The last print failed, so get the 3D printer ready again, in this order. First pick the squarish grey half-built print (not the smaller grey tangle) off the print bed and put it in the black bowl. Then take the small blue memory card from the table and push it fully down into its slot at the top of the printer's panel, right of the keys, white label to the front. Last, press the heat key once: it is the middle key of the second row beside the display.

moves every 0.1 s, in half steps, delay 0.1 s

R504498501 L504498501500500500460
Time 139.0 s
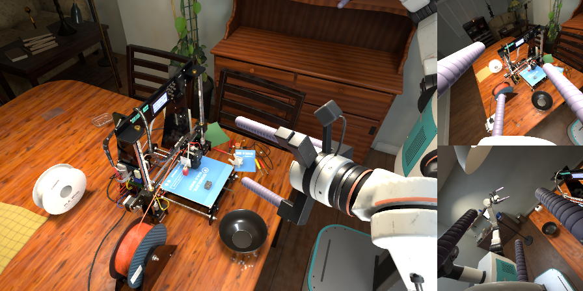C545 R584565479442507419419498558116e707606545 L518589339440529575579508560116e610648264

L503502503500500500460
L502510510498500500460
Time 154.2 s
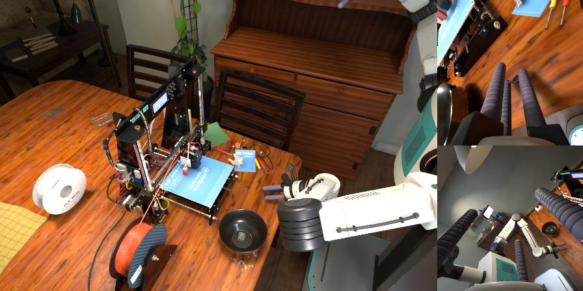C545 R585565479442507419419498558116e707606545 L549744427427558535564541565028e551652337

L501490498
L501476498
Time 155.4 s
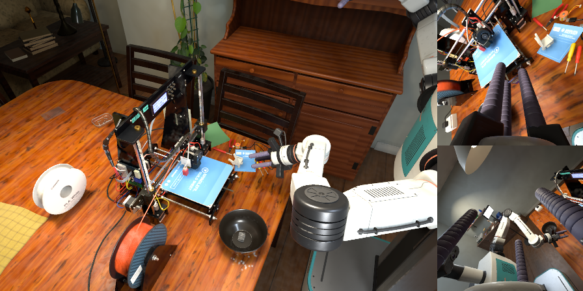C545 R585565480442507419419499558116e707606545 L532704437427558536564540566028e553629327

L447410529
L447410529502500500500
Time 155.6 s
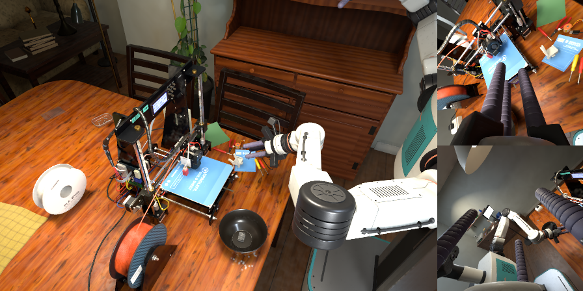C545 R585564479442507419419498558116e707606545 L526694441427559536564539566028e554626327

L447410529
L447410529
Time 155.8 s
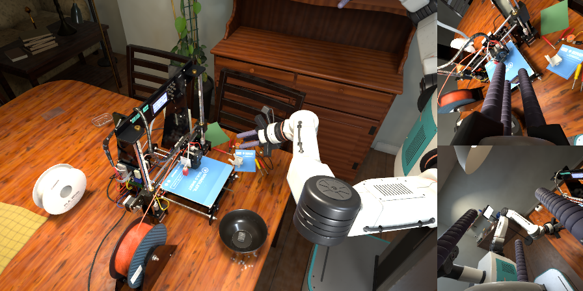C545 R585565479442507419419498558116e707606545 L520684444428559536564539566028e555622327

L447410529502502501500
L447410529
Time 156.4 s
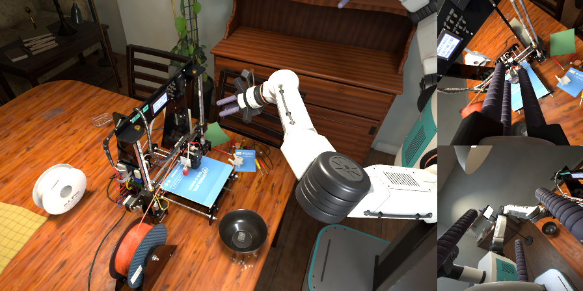C545 R585565479442507419419498558116e708606545 L502655455428559537565538566028e556611332

L447410527502500501500
L447410529
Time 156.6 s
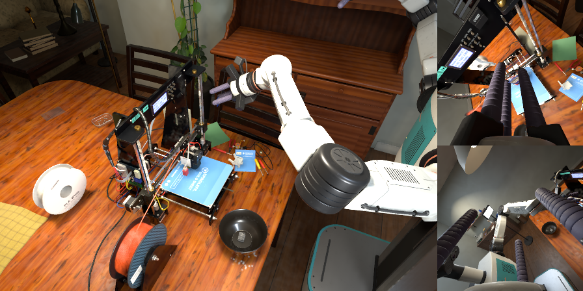C545 R585565480442507419419498558116e707607545 L496645458428559538565537566028e557609336

L445416530502500501500
L441424529
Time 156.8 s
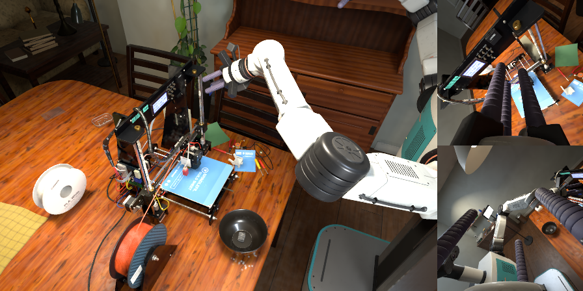C545 R585565479442507419419498558116e707606545 L490636462428558538565537567028e557606340

L441444529502500501500
L443466526
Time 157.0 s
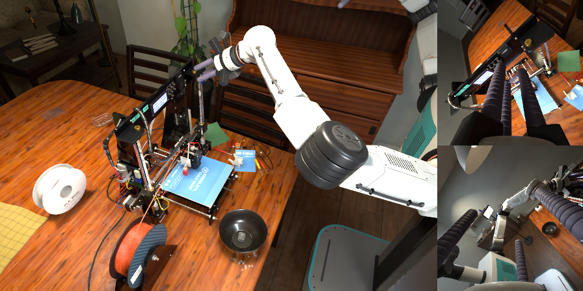C545 R585565480442507419419498558116e707606545 L483628465428558538565537567028e558604346

L449486520
L460494514
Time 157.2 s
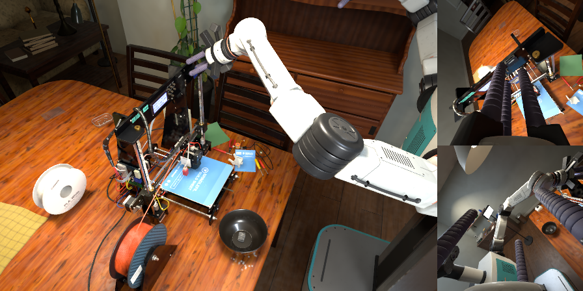C545 R585565480442507419419498558116e707606545 L477625469428558538565536567028e558604352

L473498509
L484500504
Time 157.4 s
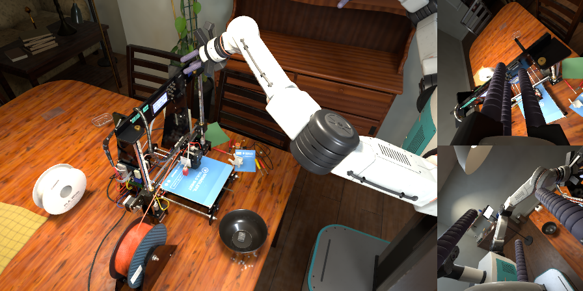C545 R585565480442507419419499558116e707606545 L473625470428558538565536567028e557605356

L490500500
L492498502
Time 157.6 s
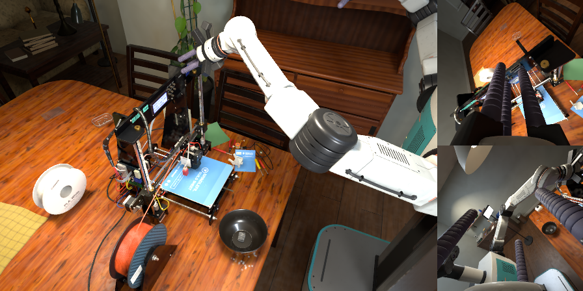C545 R585565480442507419419498558116e707606545 L471626471428558538565536567028e557605357

hold
hold
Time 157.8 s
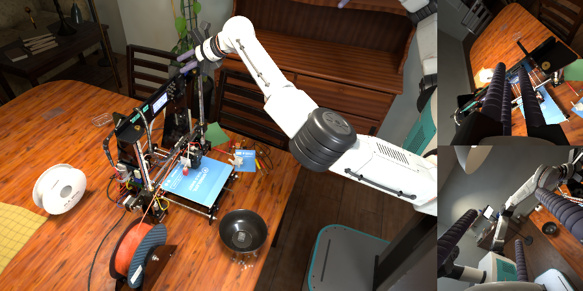C545 R585565479442507419419498558116e707606545 L470625472428558538565536567028e557605359

hold
hold
hold
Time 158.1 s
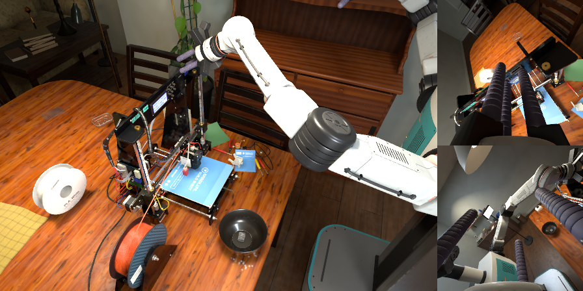C545 R585565480442507419419498558116e707606545 L470625472428558538565536567028e557606359

hold
L501498494
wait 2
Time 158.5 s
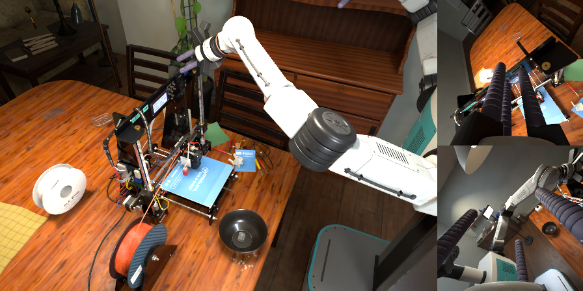C545 R585565480442507419419498558116e707606545 L470625471428558538565536567028e557606358

hold
hold
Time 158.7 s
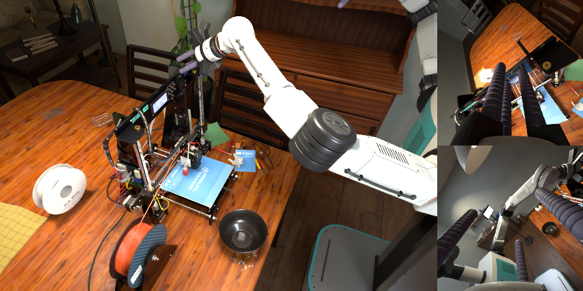C545 R585565480442507419419498558116e707606545 L470625471428558538565536567028e557606358

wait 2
L498498499
L492498502
L485498508
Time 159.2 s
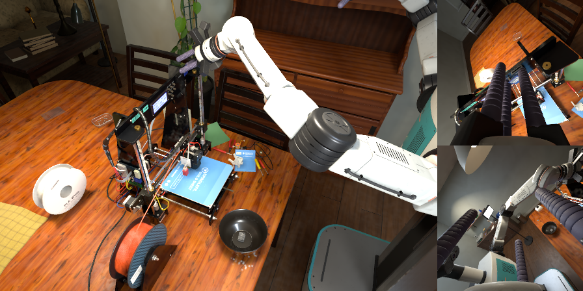C545 R585565480442507419419498558116e707606545 L470625471428558538565537567028e557606359

L478498510
L480498509502500500500
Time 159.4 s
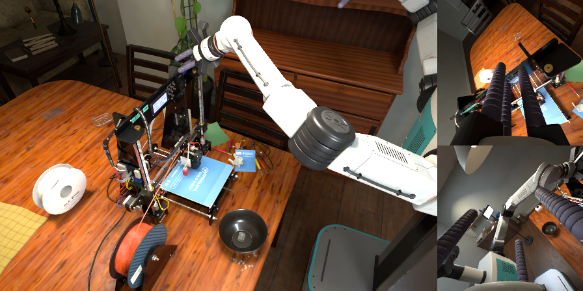C545 R585565479442507419419498558116e707606545 L468625472428558538565536567028e557606361

L485498506
L490498502500500500500
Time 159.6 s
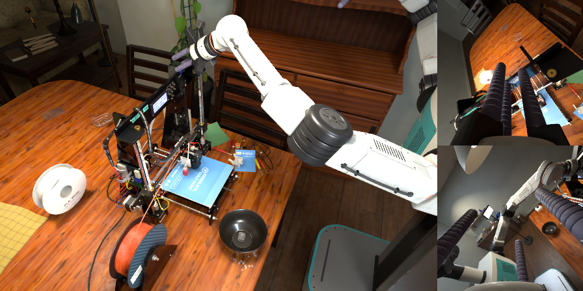C545 R585565480442507419419499558116e707606545 L465626474428558538565536567028e557607364

L496500499
L497500497
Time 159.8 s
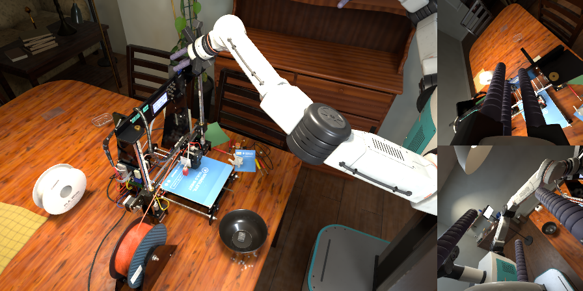C545 R585565480442507419419499558116e707606545 L464626475428558538565536567028e557607365

L498500499
L500500498
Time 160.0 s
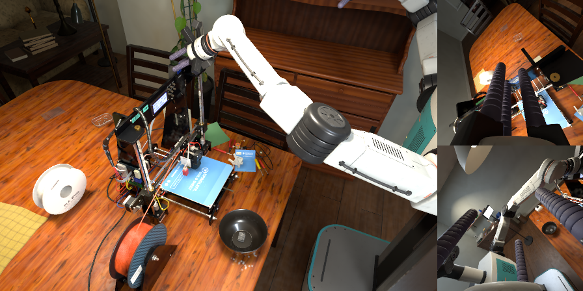C545 R585565480442507419419498558116e707606545 L464626475428558538565536567028e557608366

hold
hold
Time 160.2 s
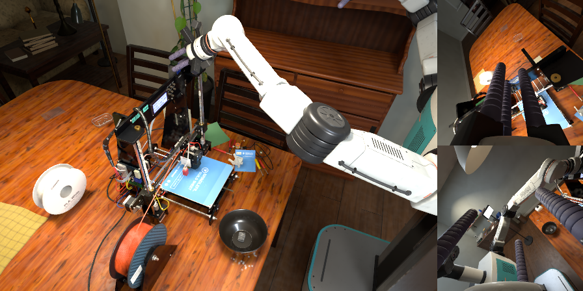C545 R585565480442507419419498558116e707606545 L463626475428558538565536567028e557608366

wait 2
L499498496
L499500496
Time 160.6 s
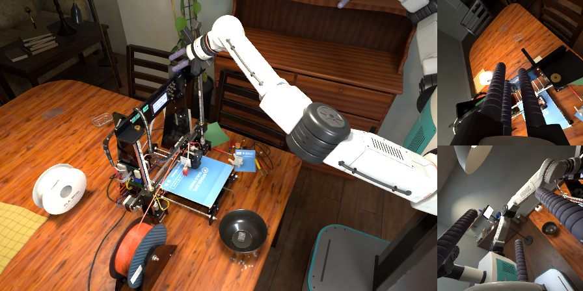C545 R585565480442507419419498558116e707606545 L463626475428558538565536567028e557608366

hold
L501500498
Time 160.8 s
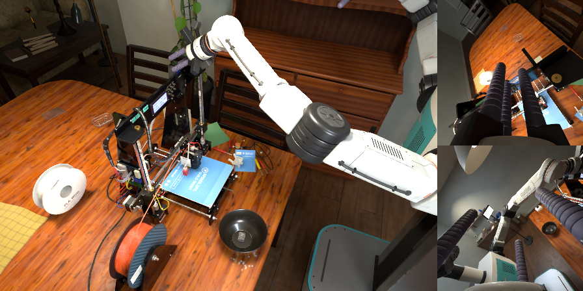C545 R585565480442507419419498558116e707606545 L463626475428558538565536567028e557608366

L501502496
hold
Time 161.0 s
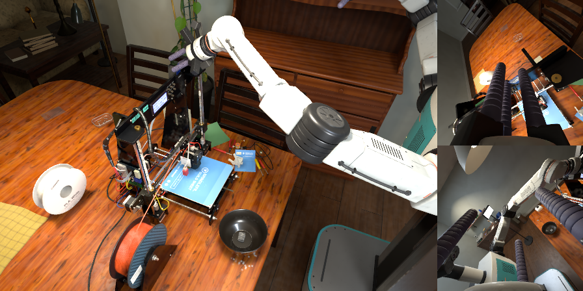C545 R585565480442507419419498558116e707606545 L463627475428558538565536567028e557608366

L501500494
L501500494
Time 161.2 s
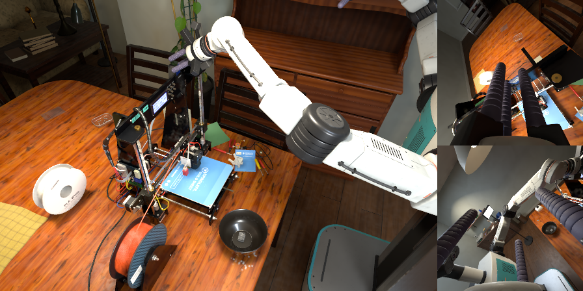C545 R585565480442507419419498558116e707606545 L463627475428558538565536567028e557608366

L503504495
L503506495
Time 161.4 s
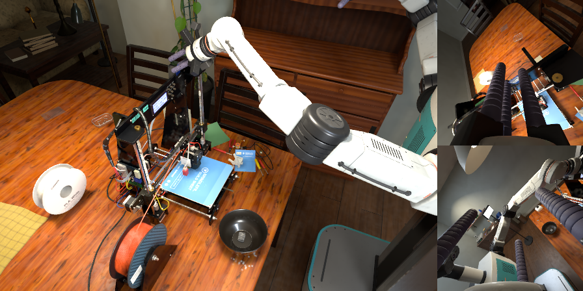C545 R585565480442507419419498558116e707606545 L463627475428558538565536567028e557608366

hold
L501500496
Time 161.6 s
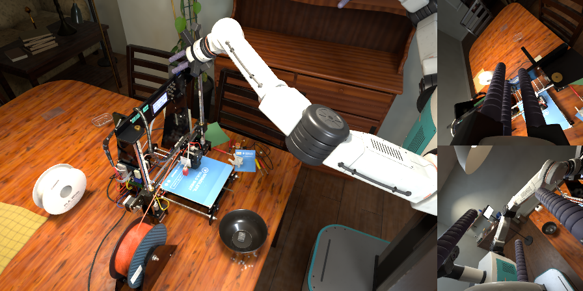C545 R585565480442507419419498558116e707606545 L463628475428558538565536567028e557609365

hold
hold
L502500500493500504500
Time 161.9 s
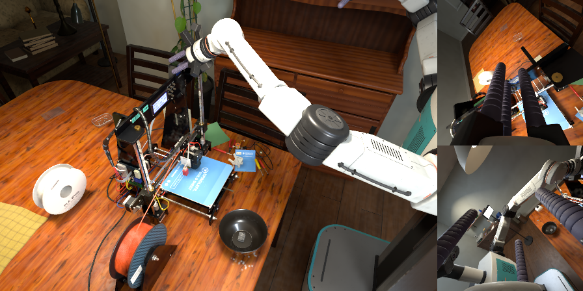C545 R585565480442507419419498558116e707606545 L463628475428558538565536567028e557609366

L504502501487500505500
L504506501487500505500
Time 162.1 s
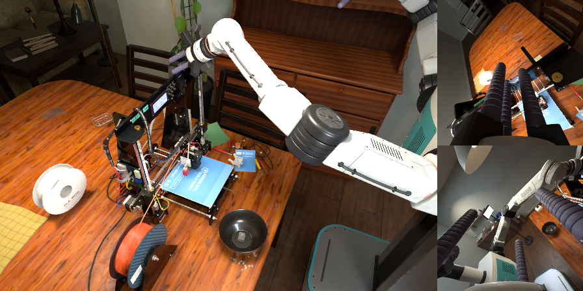C545 R585565479442507419419498558116e707606545 L463628475428558537565538566028e557608366

L504508499491500504500
L503508497
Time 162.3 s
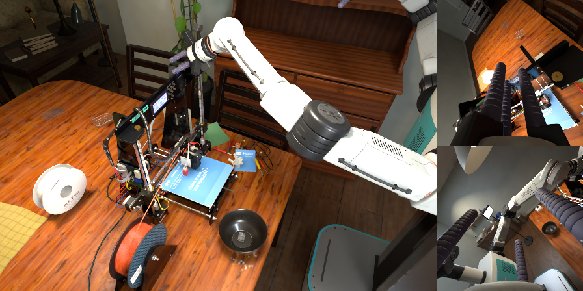C545 R585565480442507419419498558116e707606545 L463629475426558534564543564028e558607368

L501512498
L501514498
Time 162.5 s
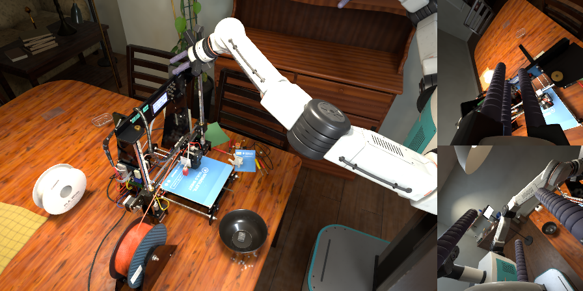C545 R585565480442507419419498558116e707606545 L463630475425558533563545563028e558607369

L501510498
L501508498
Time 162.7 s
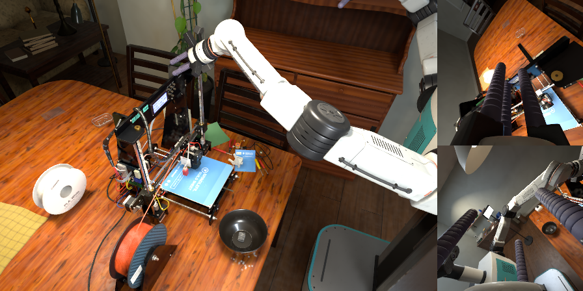C545 R585564479442507419419498558116e707606545 L463631475425558533563545564028e558608369

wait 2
L501504498
L501500498500500498510
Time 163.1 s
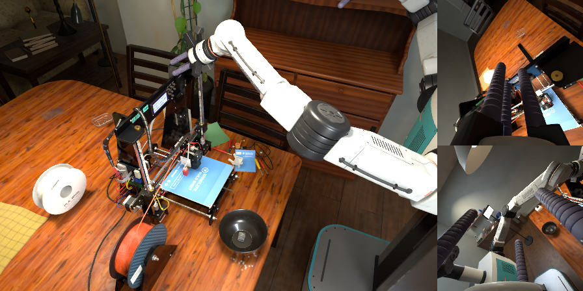C545 R585565479442507419419498558116e707606545 L463631475425558533563545564028e558608368

L501498498500500500508
hold
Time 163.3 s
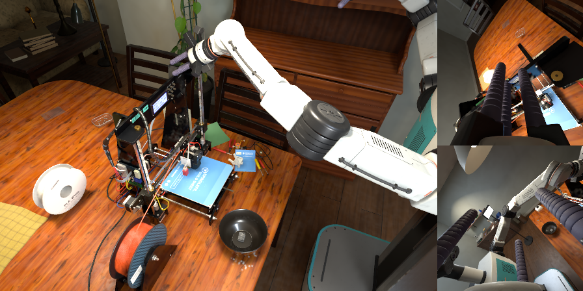C545 R585565480442507419419498558116e707606545 L463631475426558533563545564033e558608369

hold
hold
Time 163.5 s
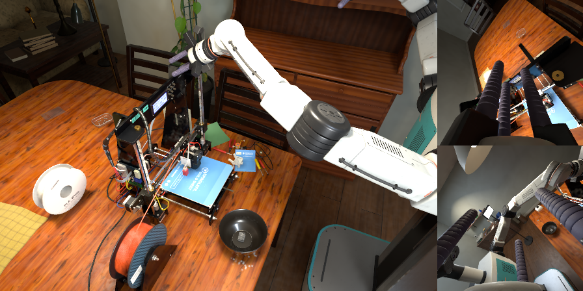C545 R585565479442507419419498558116e707606545 L463630475425558533563545564036e558608368

hold
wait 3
L511500495
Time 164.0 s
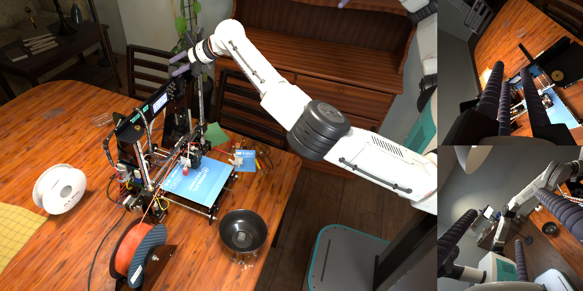C545 R585565479442507419419498558116e707606545 L463630475425558533563545564036e558608368

L524498488
L540488478500500500500
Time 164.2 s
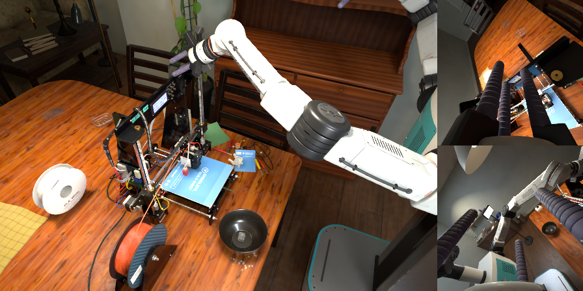C545 R585565480442507419419498558116e707606545 L464631475426558533563545564037e558607368

L554488466
L546518454502502500500e491506436
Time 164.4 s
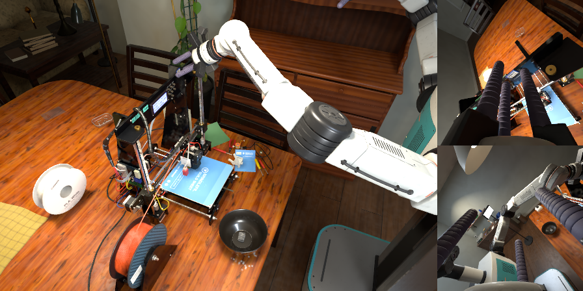C545 R584565480442507419419499558116e707606545 L468630474425558533563545564037e558606364

L528550444504506499500e482530426
L503572446504508499500
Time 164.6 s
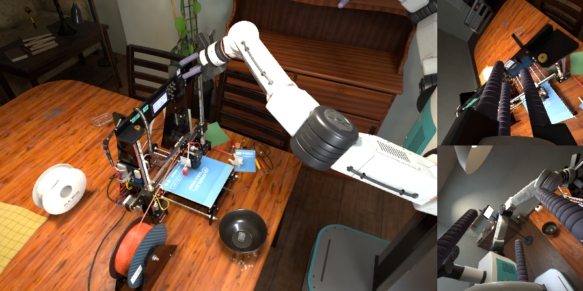C545 R585564480442507419419498558116e707606545 L474631469425557534563545563037e557605356

L489574455504506499500
L484564467503506497500
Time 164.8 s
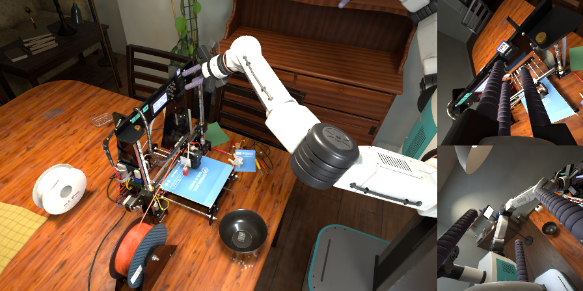C545 R585564479442507419419498558116e707606545 L474639463426557537565544562037e555609347

L484546477504504499500
L485530487
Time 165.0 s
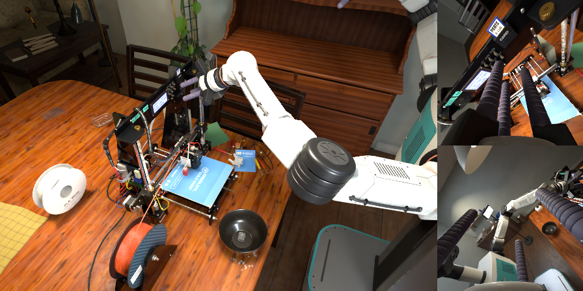C545 R584565479442507419419499558116e707606545 L472646460428557539567542561037e554613343

L485518496502502500500
L484508502
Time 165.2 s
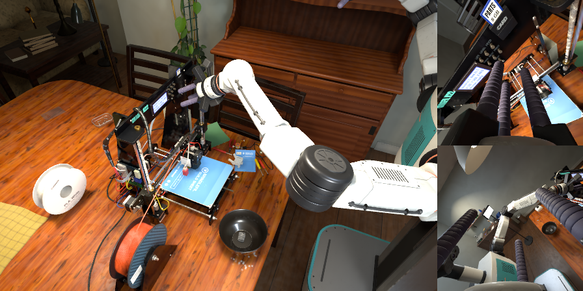C545 R585565479442507419419498558116e708606545 L470650458428556540567542561037e554616341

L486504503
L494500501
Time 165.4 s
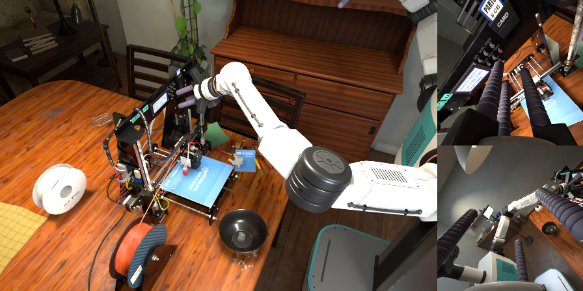C545 R585564479442507419419498558116e708606545 L468651459428556541567541561037e553617342

hold
L501496496
